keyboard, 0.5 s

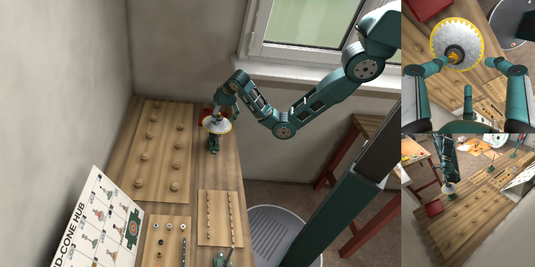R 168 701 917, 0 100 0, 38 0 -93, 79, tips 0 -52 153, 39 23 152, -40 23 152. Base. Camera 914, 7 66 75, 99 -11 0

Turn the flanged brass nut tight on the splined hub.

> d15 w3 x17 thumb 0 7 -1
